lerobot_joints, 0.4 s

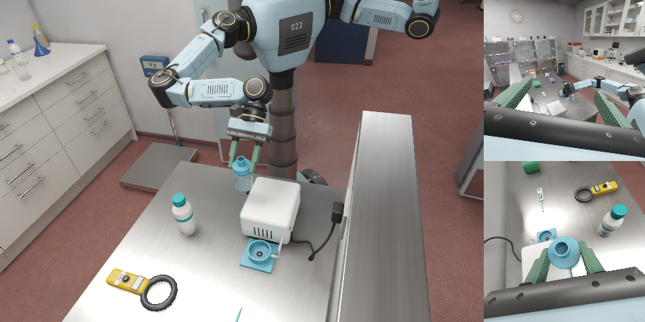R joints 60 62 -62 113 -146 100 88, 494 -418 213, 45 -52 -73, -74 -67 3, 50. L joints 75 33 -9 123 -80 73 1, 324 101 630, 26 -96 -7, -94 -24 -25, 110. Torso joints 423. Camera 1078 -641 763, -71 27 -65, 43 90 -9
{"right_j1.pos": 60.1, "right_j2.pos": 61.5, "right_j3.pos": -61.9, "right_j4.pos": 113.4, "right_j5.pos": -145.9, "right_j6.pos": 99.6, "right_j7.pos": 88.3, "right_grip.pos": 45, "left_j1.pos": 74.6, "left_j2.pos": 32.9, "left_j3.pos": -8.7, "left_j4.pos": 123.2, "left_j5.pos": -80.0, "left_j6.pos": 73.4, "left_j7.pos": 1.3, "left_grip.pos": 100, "t1.pos": 423.1}

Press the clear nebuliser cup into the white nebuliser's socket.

{"right_j1.pos": 60.5, "right_j2.pos": 56.8, "right_j3.pos": -63.4, "right_j4.pos": 108.4, "right_j5.pos": -148.8, "right_j6.pos": 95.7, "right_j7.pos": 84.7, "right_grip.pos": 37, "left_j1.pos": 74.5, "left_j2.pos": 32.9, "left_j3.pos": -8.7, "left_j4.pos": 123.2, "left_j5.pos": -80.0, "left_j6.pos": 73.4, "left_j7.pos": 1.2, "left_grip.pos": 100, "t1.pos": 423.1}
